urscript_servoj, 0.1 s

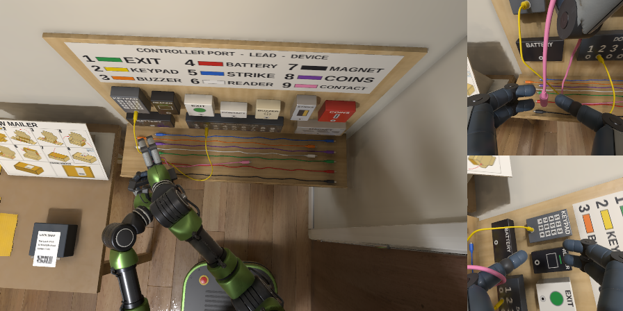R joints -44 25 95 -6 -78 22, 627 241 327, 89 44 -14, 20 -9 98, 48, tips 0 -33 130, 12 32 131, -12 32 131. L joints 14 -13 119 49 -68 47, 563 251 180, 87 12 -48, 4 -99 -16, 27, tips 0 22 130, 12 -21 131, -12 -22 130. Torso joints 691. Base. Camera 394 -37 1268, 22 3 -98, 5 -100 -2
servoj([-0.7761, 0.4324, 1.6646, -0.1026, -1.3554, 0.3851]) # right
rq_move(157) # right
set_thumb([0.000, -0.033, 0.130]) # right
set_index([0.012, 0.032, 0.131]) # right
set_middle([-0.012, 0.032, 0.131]) # right
servoj([0.2520, -0.2237, 2.0807, 0.8617, -1.1785, 0.8139]) # left
rq_move(201) # left
set_thumb([0.000, 0.022, 0.130]) # left
set_index([0.012, -0.021, 0.131]) # left
set_middle([-0.012, -0.022, 0.130]) # left
set_torso([0.691])
set_base([0.000, 0.000, 0.0000])

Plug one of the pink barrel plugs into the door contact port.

servoj([-0.7764, 0.4320, 1.6657, -0.1026, -1.3567, 0.3852]) # right
set_thumb([0.000, -0.034, 0.130]) # right
set_middle([-0.012, 0.032, 0.130]) # right
servoj([0.2440, -0.2165, 2.0767, 0.8502, -1.1752, 0.8183]) # left
rq_move(202) # left
set_index([0.012, -0.022, 0.131]) # left
set_middle([-0.012, -0.022, 0.131]) # left
